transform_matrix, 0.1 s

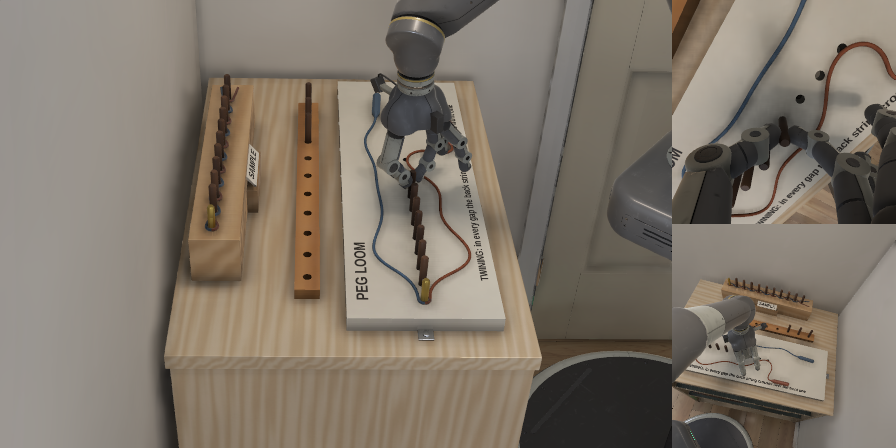R 464 272 876, -1 -5 -100, -23 -97 5, 5, tips 0 -15 175, 30 94 176, 0 13 178, -30 94 176. Base. Camera -327 1425 1862, 50 -60 -62, -76 -65 2
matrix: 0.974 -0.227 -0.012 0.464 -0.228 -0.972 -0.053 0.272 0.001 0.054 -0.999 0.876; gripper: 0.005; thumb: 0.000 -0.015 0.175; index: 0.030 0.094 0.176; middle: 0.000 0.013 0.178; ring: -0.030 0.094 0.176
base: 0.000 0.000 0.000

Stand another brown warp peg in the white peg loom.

matrix: 0.974 -0.227 -0.013 0.464 -0.228 -0.972 -0.053 0.272 -0.001 0.055 -0.998 0.876; thumb: 0.000 -0.017 0.175; middle: 0.000 0.015 0.178; ring: -0.030 0.096 0.176
